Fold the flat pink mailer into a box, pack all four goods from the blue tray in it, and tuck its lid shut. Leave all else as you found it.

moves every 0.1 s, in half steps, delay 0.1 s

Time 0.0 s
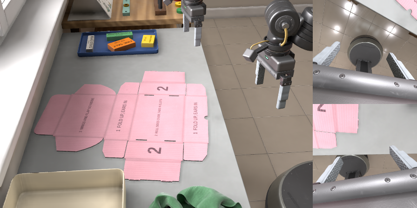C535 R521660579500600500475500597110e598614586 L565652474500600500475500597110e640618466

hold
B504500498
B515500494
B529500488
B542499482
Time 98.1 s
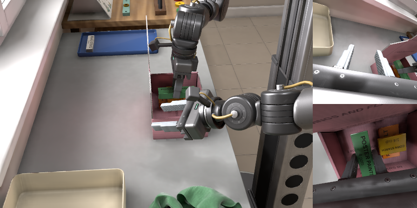C535 R504668503485599499495500600033e537627575 L491644443419538545537475589050e606598397

hold
hold
R500498500
R500498500
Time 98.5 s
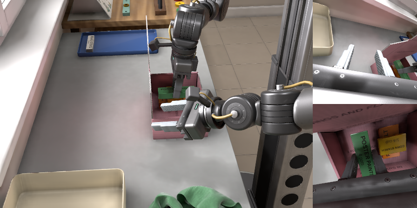C535 R504668503485599499495500600033e538627575 L491644443419538545537474589050e606598397

hold
hold
hold
R502522499
R503544501
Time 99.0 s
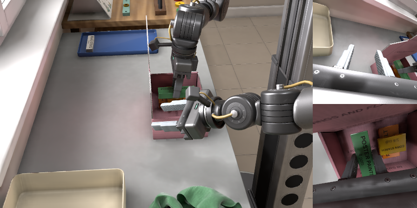C535 R504668503485599499495500600033e538627575 L491644443419538545537475589050e606598397

R502556504
R501554502500502500500
R502554499
R502552499
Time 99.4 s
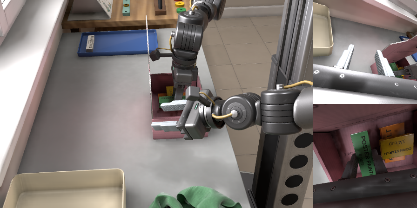C535 R504679503484599500496500600033e534627577 L491644443419538545537475589050e606598397

R502544499
R503532501
R501522502
R500514500500500500510
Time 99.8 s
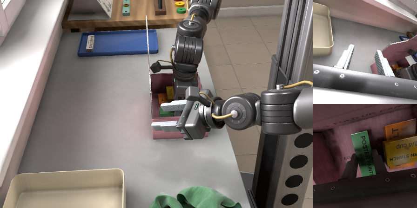C535 R505687502484599499496500600033e532627578 L491644443419538545537475589050e606598397

R500508500
hold
hold
R500492500
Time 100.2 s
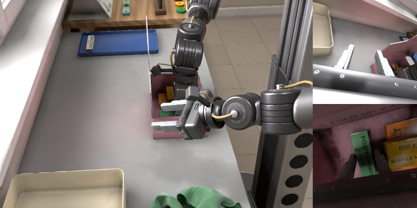C535 R505689503484599500496500600043e532627578 L491644443419538545537475589050e606598397

R500454500
R500412504500500500497
R501396524500504500500
R501406551500508500500
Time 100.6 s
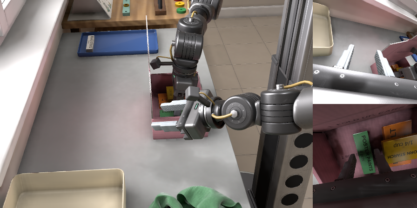C535 R504677503485599499496500600043e536627578 L491644443419538545537475589050e606598397

R502440584502514499497e545504549
R501474607503516501500e546500573
R501494618503518501497e545494589
R501500621500520500500
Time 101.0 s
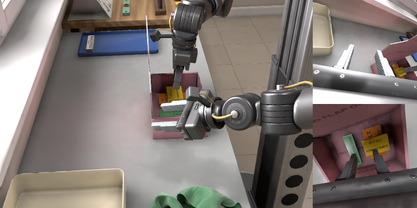C535 R505667517485599500504500600037e543628587 L491644443419538545537474589050e606598397

R501500621500520500500
R501500618501520502500
R501500618503520501500
R500502619502520499500
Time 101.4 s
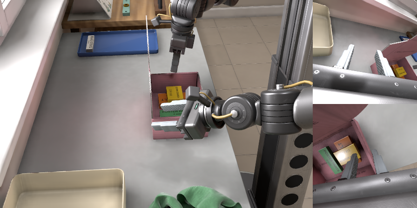C535 R505667544485599503519500598034e557623609 L491644443419538545537475589050e606598397

R494502617500520500500
R484502614501522502500
R462504607501528502500
R439508596503534501500
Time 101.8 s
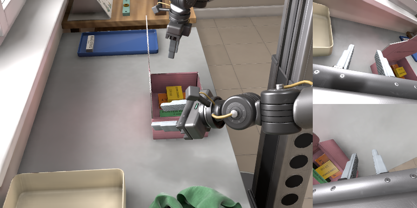C535 R503667564485599504531500595034e568619615 L491644443419538545537475589050e606598397

R421510583502538499500
R406510575502538499500
R403512569500538500500
R401512570501538502500
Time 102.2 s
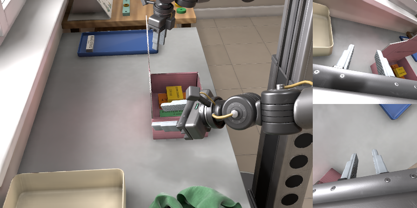C535 R487669584488599509556500583034e565624601 L491644443419538545537475589050e606598397

R402512568501540502500
R402512568502540499500
R401512566500540500500
R402510568500538500500
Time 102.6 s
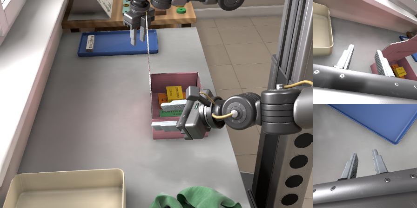C535 R470671596490599512574500567034e551626598 L491644443419538545537475589050e606598397

R404510567501538502500
R404510567501538502500
R405510568501538502500
R405510568500538500500
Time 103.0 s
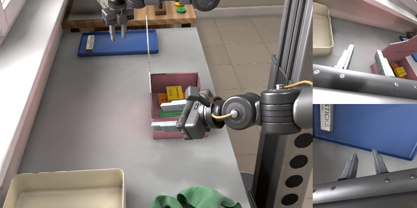C535 R451674610493599514589500545034e531625596 L491644443419538545537475589050e606598397

R405510566500538500500
R405514564500536500500
R411530559503532501500
R425542547503526501500
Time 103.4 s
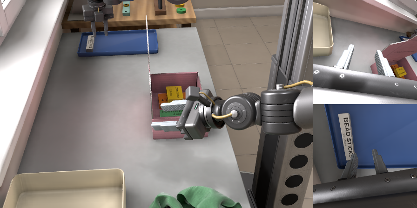C535 R429677625498599515599499517034e501614597 L491644443419538545537475589050e606598397

R454534523501516502500
hold
hold
hold
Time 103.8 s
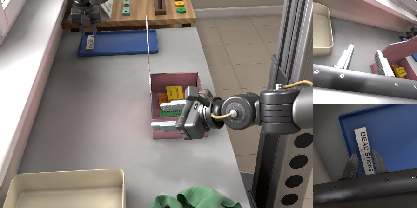C535 R421682630499599515600500507034e492608596 L491644443419538545537475589050e606598397

R500500500
hold
hold
R500516500
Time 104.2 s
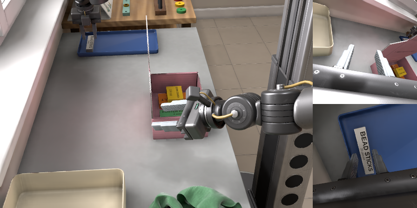C535 R421682630499599516600500508034e492608596 L491644443419538545537475589050e606598397

R500530500500502500500
R500534500
R497524499
R500514500
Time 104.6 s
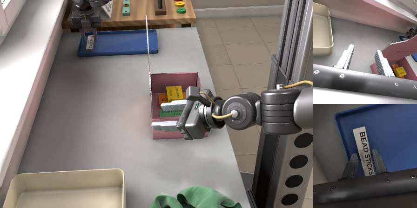C535 R421687630499599516600500507034e490606596 L491644443419538545537475589050e606598397

hold
hold
R500500500500500500497
hold
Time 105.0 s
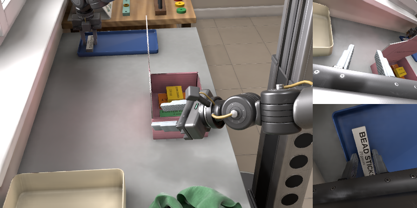C535 R421689630499599516600500507034e489606596 L491644443419538545537475589050e606598397

hold
R500500500500500500497
hold
R502500499500500500497
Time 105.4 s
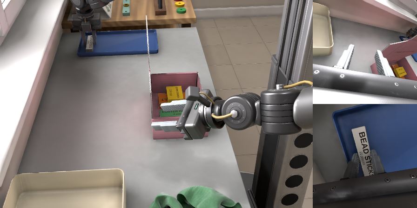C535 R421689630499599516600500507028e489605596 L491644443419538545537475589050e606598397

hold
R500500500500500500497
hold
R500500500500500500497
R500498500500500500497
R500488500500500500497
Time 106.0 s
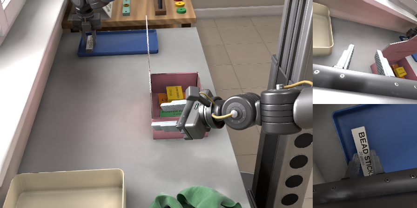C535 R421689630499599516600500507025e489606596 L491644443419538545537475589050e606598397

R502472499500500500497
R519446493500496500497
R540428482500488500497
R565440460500478500500
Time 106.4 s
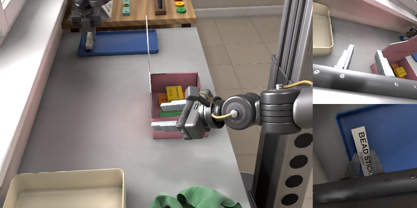C535 R422683629499599516600500508025e493609596 L491644443419538545537475589050e606598397

R586462443500468500500
R595482432499462498500
R595488432499462498500
R593492431499462498500
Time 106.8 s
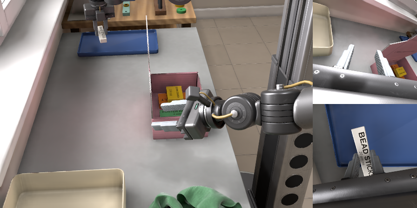C535 R440674618495599515595500530025e520622597 L491644443419538545537475589050e606598397

R594494432499462498500
R595492432499460498500
R595492432500460500500
R595492432500462500500
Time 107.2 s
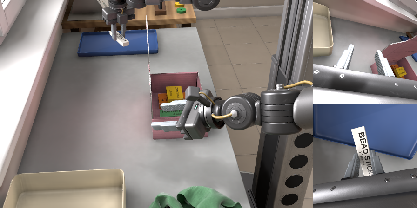C535 R456672606492599513586500551025e536626598 L491644443419538545537475589050e606598397

R594492432500462500500e598500507
R594492432499462498500
R594492430499460498500
R593490431499460498500
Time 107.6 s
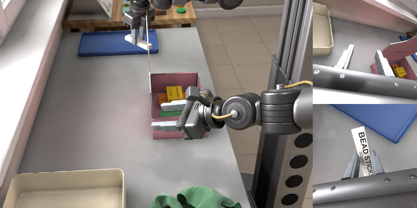C535 R475670592489599511569500572025e556626600 L491644443419538545537475589050e606598397

R593490431500460500500
R589492428500462500500
R583494420500464500500
R566494408499466498500
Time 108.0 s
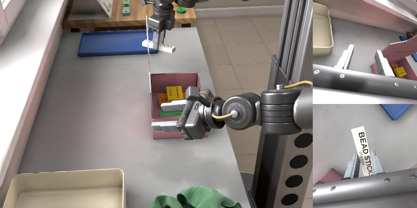C535 R496668576486599508545499589025e569620613 L491644443419538545537475589050e606598397

R547496398497468499500
R525498389497474499500
R510502383499478498500
R500502381499480498500
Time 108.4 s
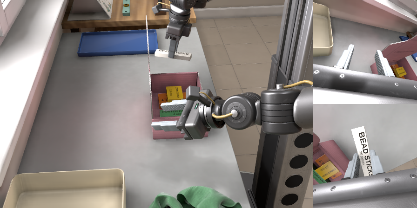C535 R504667559485599504527500596025e562620616 L491644443419538545537475589050e606598397

R498502380500480500500
R499502382500480500497
R499502382500480500500
R499500382499482498500
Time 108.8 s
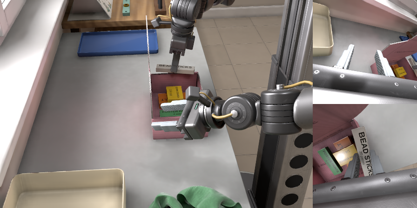C535 R505668532484599503512499599025e546627597 L491644443419538545537475589050e606598397

R498500385497482499500
R499500382497480499500
R499502393500482500500
R500500428500488500500
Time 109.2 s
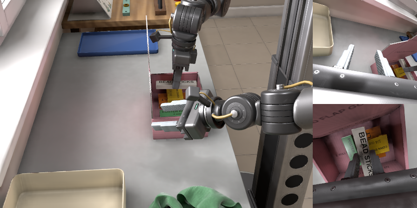C535 R504668509485599500499500600025e538628578 L491644443419538545537475589050e606598397

hold
hold
hold
hold
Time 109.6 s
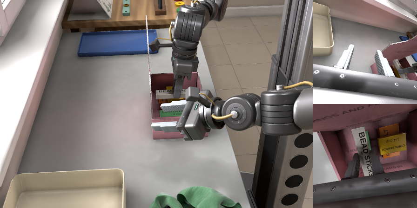C535 R504668502485599500495499600025e537627575 L491644443419538545537474589050e606598397

R499500498
R499504498
R499522498
R500542500498500501500
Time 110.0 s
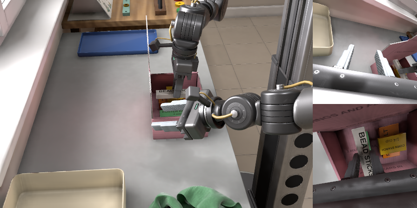C535 R504669502485599500496500600025e536627575 L491644443419538545537474589050e606598397

R501554502
R501554502
R502544499
R500532500
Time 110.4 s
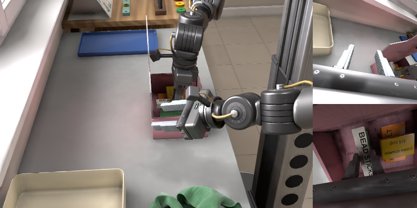C535 R504678503484599499495500600025e534627577 L491644443419538545537475589050e606598397

R500522500
R500514500500500500510
R500508500
hold
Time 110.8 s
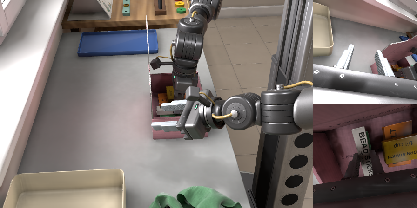C535 R504683502484599499496500600025e533627578 L491644443419538545537475589050e606598397

hold
hold
hold
hold
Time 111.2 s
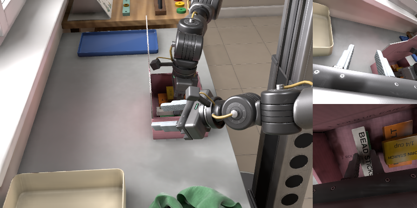C535 R504683502484599499495500600035e533627578 L491644443419538545537475589050e606598397

hold
R500494500
R500468500
R500438500
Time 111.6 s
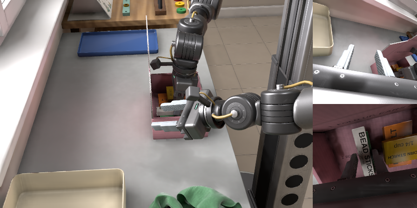C535 R504681502484599499496500600035e534627578 L491644443419538545537475589050e606598397

R500420500
R500422500
R501452502
R500480500
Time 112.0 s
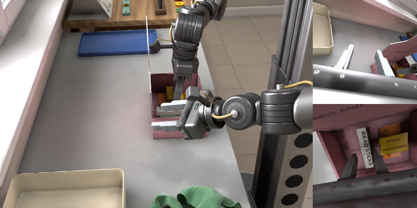C535 R504668502484599499495501600035e536627576 L491644443419538545537475589050e606598397

R500498500
hold
hold
hold
B499500500
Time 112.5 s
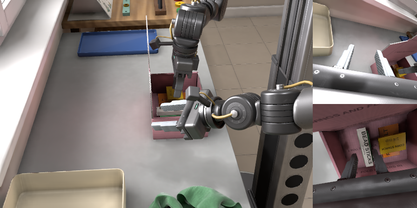C535 R504667502484599499496500600035e536627575 L491644443419538545537475589050e606598397

B493500499
B481500498
B468500497
B456500496
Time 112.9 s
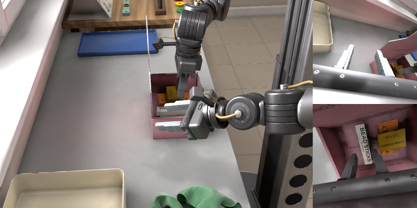C535 R511667503485599499496500600035e544627576 L497645444420539545537474589050e613598397

B448500495
B441500494
B439500494
B439500494
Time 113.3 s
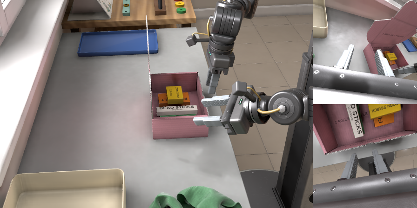C535 R533667506484599499497500600035e563627578 L519644447420538546539475589050e629598399

B442501494
B448501494
B458500497
B469500500
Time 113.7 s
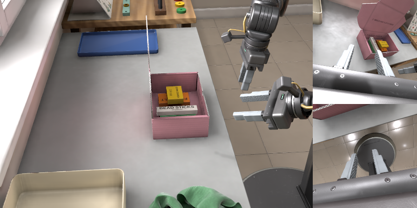C535 R558667510484599500499500600035e589627581 L542644451421538547540475588050e652598400

B482500499
hold
hold
hold
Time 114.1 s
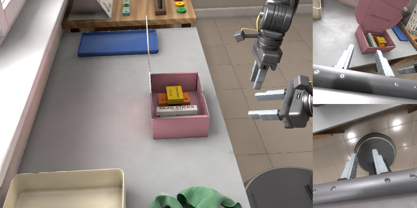C535 R564667510484599500499500600035e598627582 L549644451421538548541475588050e661598401

hold
hold
hold
hold
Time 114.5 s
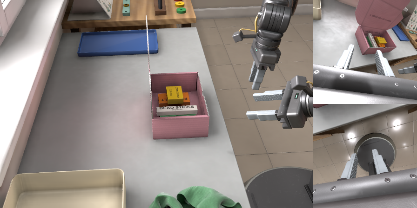C535 R564667510484599500499500600035e598627582 L548644451421538548541475588050e661598401

hold
hold
hold
hold
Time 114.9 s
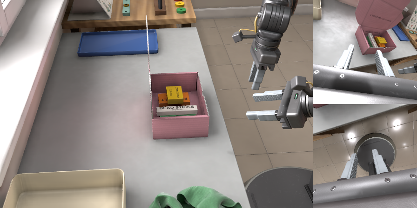C535 R563667510484599500499500600035e598627582 L548644451421538548540475588050e661598401

R466490522490486512515 L461502511494502501500
R430482542480472526500 L416508520487502502500
R408478558474464533500 L390508526486504503500
R406478559472464532500 L389510529485504501500
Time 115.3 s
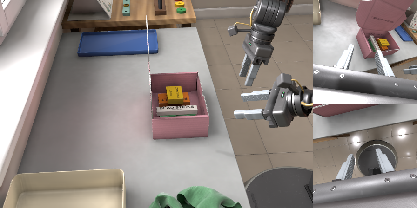C535 R553664517472595486483510598050e596627595 L535645454421540546542481589050e649606403

R409476555472464532500 L393508527483504502500
R413476553474466533500 L398508525484502504500
R414476552477468534500 L400506524486502503500
R410476557479472533500 L396508526485504501500
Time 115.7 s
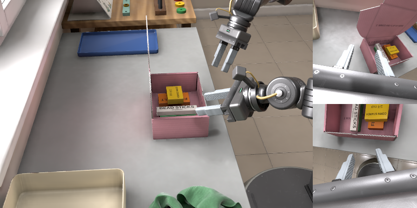C535 R535659527458582461457520588050e603625609 L514647459421543544544491589050e628615408

R405476557485482532500 L391510528485504501500
R407478556491490531500 L392512530485504501500
R411478554496498531500 L405522539
R413476553497502533500 L426532544496500500500
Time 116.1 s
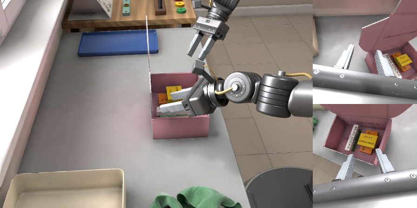C535 R518656537448570451445517582050e599622619 L494649465422547542547499588050e612618413

R413476553497506533500 L456526533
R411478554498506532500 L483510515
R409478555498506532500 L499502503
R412482547500504531500
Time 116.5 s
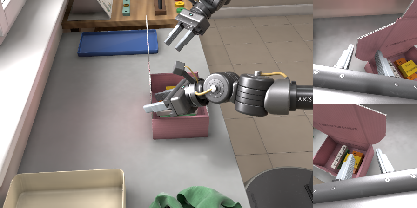C535 R498650549431554452445505584050e596619624 L486653470422547541546500589050e601620421

R417504508499504521500
R428526469
R454526463
R483512480
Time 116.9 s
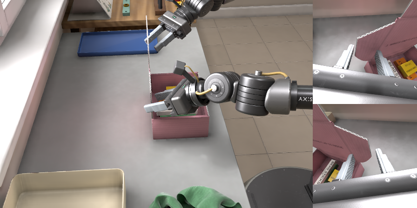C535 R483653547425547452446500584050e589621616 L486653470422547541546500589050e601620421

hold
hold
hold
hold
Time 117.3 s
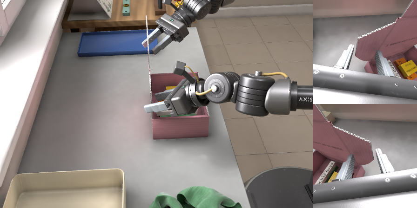C535 R484653547425547453447500585050e589621616 L487653470422547541546500589050e601620421

hold
L498502496
hold
hold
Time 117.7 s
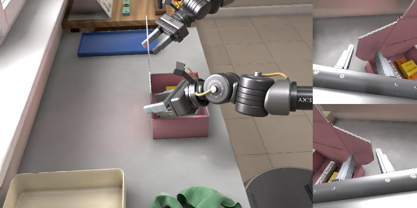C535 R483653547425547453447500585050e589621616 L486654469422547541546500589050e601620421

hold
hold
R497500495 L500500504
R496500488 L499498512
R497500486 L497498517
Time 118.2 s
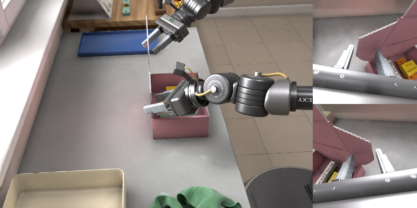C535 R483653547425547453447500585050e588621616 L486653470422547541546500589050e601620421

R500502487 L499500516500498500500
R511502490504506498500 L511500512499492498500
R526502489504514494500 L525502514497486495500
R534502483504522491500 L532502520495478491500
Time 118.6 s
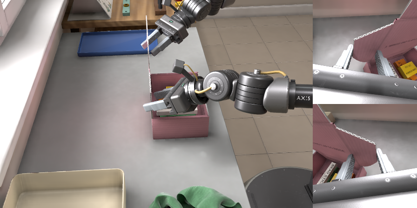C535 R483653545425547454448500585051e589622613 L486653472421548538544500590051e602621423

R536502477504526491500 L533502526497474490500
R532502470504528491500 L530502532497474490500
R527504469504528489489 L523504533497472490489
R521506471503528487500 L520504530498472487500
